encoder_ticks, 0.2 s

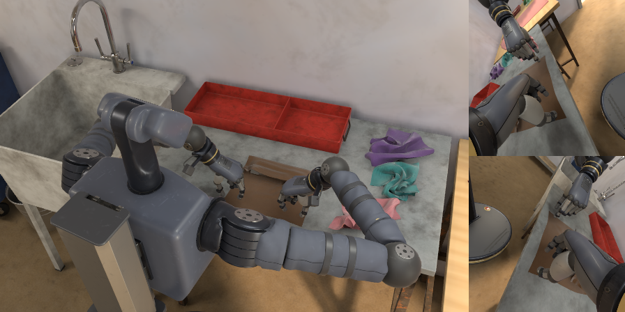R joints 61 70 -69 120 105 -63 -49, 391 -203 47, -1 0 -100, -2 100 0, 23, tips 15 20 124, 16 74 126, 6 44 74, -10 40 66, -21 40 59. L joints 64 35 -76 127 65 -65 11, 366 -8 47, 0 0 -100, -22 97 1, 24, tips 15 -20 125, 15 -73 126, 6 -44 74, -10 -40 66, -21 -39 60. Torso joints 609. Base. Camera -472 -558 1141, 62 39 -68, 48 -87 -6
2737,2839,1264,3414,3246,1331,1491,23,15,20,124,16,74,126,6,44,74,-10,40,66,-21,40,59,2772,2451,1184,3493,2788,1309,2173,24,15,-20,125,15,-73,126,6,-44,74,-10,-40,66,-21,-39,60,609,0,0,2048

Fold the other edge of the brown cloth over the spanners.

2726,2834,1258,3411,3234,1343,1489,23,15,21,124,15,74,126,6,44,74,-10,40,67,-21,40,59,2759,2451,1176,3490,2768,1316,2177,24,15,-20,125,15,-74,126,6,-44,73,-10,-40,66,-21,-39,60,609,0,0,2048
